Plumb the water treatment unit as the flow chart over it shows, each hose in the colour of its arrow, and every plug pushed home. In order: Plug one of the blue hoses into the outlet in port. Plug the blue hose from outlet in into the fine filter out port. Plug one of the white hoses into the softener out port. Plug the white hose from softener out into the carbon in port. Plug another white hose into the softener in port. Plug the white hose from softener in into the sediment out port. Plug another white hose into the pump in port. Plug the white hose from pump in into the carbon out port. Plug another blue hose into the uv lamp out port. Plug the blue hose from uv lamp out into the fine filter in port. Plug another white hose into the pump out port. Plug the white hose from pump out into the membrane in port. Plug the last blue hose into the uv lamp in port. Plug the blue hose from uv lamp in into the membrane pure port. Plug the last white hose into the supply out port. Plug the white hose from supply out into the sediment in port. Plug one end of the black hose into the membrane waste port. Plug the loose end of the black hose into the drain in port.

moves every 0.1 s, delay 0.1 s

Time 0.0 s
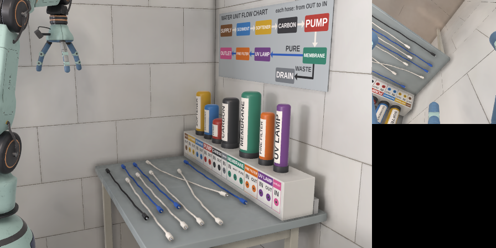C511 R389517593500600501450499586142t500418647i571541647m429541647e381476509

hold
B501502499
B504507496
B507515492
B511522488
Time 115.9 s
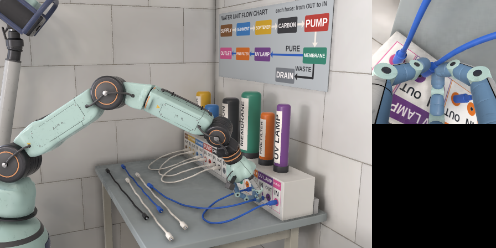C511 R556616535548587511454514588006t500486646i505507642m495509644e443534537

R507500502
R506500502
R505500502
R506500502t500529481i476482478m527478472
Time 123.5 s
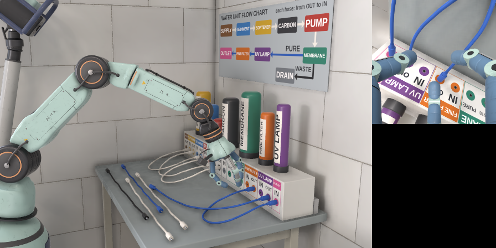C511 R537604543541591494479516596050t500467647i529516646m472517647e430519545

R460493524500524518500
R460495525501524518500
R461497526503524518500
R461499527505524518500
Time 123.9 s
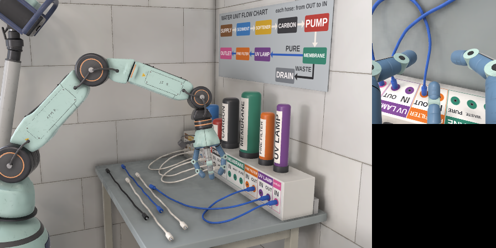C511 R519601552513598485509514599050t500467647i529516646m472517647e428517550

R461500527506524517500
R461501527507524517500
R461503527509524516500
R462506526511524515500
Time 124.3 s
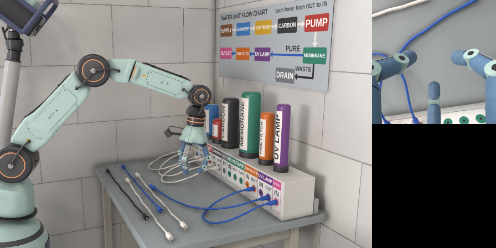C511 R501601564485599495541511591050t500467647i529516646m472517647e428518553

R462508526512524514500
R462511526513524513500
R463516525514524512500
R467521523514524511500
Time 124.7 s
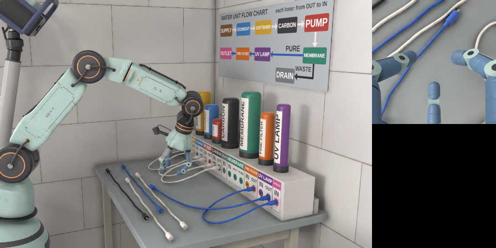C511 R484606576469593520568507573050t500467647i529516646m472517647e425515552

R477522517511519508500
R487520510508513505500
R494513505505507503500
R498505501
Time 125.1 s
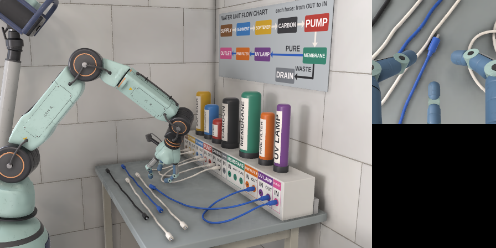C511 R475614582467585541583506555050t500467647i529516646m472517647e423514550

hold
hold
R493505509498499500500t500505500i496498500m504497500
R487510517495498499500
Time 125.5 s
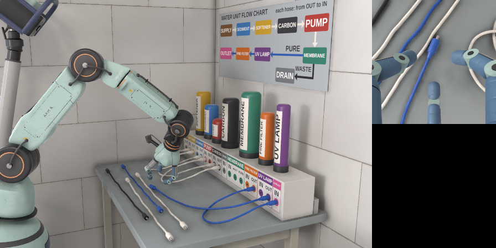C511 R475615583467585541584506555050t500467647i529516646m472517647e424514550

R487514518494498499500t500506500i496498500m504497500
R492516513494499500500t500506500i496498500m505498500
R496516507496499500500t500505500i496498500m504498500
R499513503t500505500i496498500m504498500
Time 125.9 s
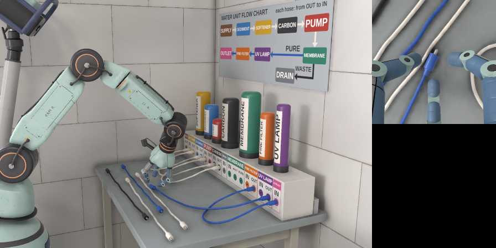C511 R470621589467588533582510556038t500474647i524514646m477513647e423514554

R500510501499500500500t500505500i496498500m504497500
R500508500t500505500i496498500m504497500
R500508500t500505500i496498500m504497500
R500508500t500505500i496497500m504498500
